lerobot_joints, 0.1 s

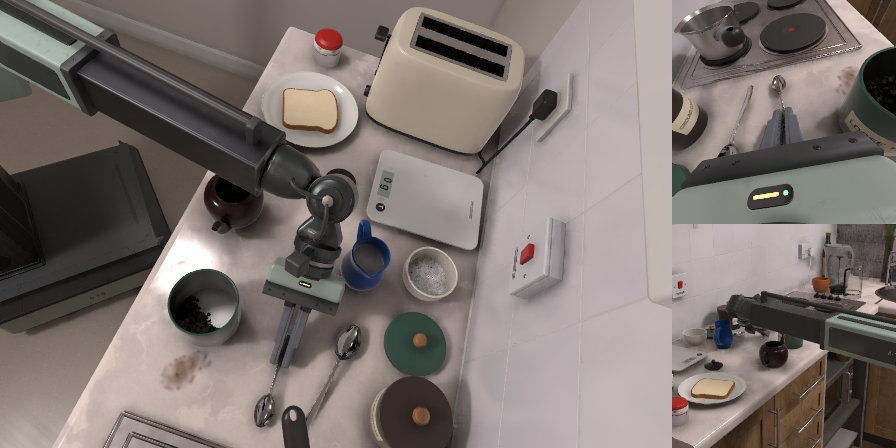R joints 54 267 -50 -81 -97, 372 -785 19, -53 -57 -63, -73 68 0, 7. Torso joints 581. Camera 293 -872 703, 34 33 -88, 87 -46 17
{"j1.pos": 54.4, "j2.pos": 266.9, "j3.pos": -50.3, "j4.pos": -81.2, "j5.pos": -97.2, "grip.pos": 6, "t1.pos": 581.0}

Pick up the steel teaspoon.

{"j1.pos": 54.4, "j2.pos": 267.1, "j3.pos": -50.2, "j4.pos": -81.2, "j5.pos": -97.3, "grip.pos": 0, "t1.pos": 601.5}
